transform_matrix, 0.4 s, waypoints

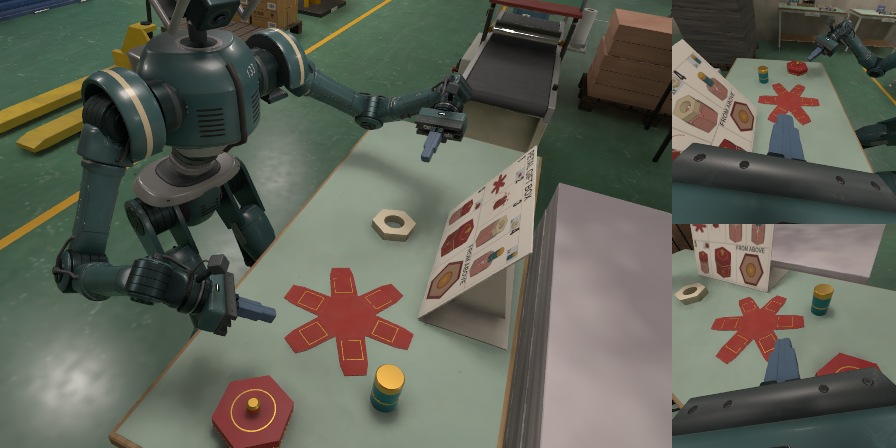R 489 -252 132, 58 65 -50, 79 -61 13, 0. L 501 241 258, 20 -88 -43, -98 -16 -15, 0. Base. Camera 864 -609 771, -44 63 -63, 78 62 8
right matrix: 0.219 0.786 0.578 0.489 0.465 -0.605 0.646 -0.252 0.858 0.128 -0.498 0.132; gripper: 0.000
left matrix: -0.061 -0.977 0.204 0.501 -0.451 -0.156 -0.879 0.241 0.891 -0.145 -0.431 0.258; gripper: 0.000
base: 0.000 0.000 0.000

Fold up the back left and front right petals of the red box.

right matrix: 0.276 0.741 0.612 0.500 0.516 -0.652 0.556 -0.230 0.811 0.162 -0.562 0.064
left matrix: -0.018 -0.948 0.318 0.547 -0.537 -0.259 -0.803 0.175 0.844 -0.185 -0.504 0.162
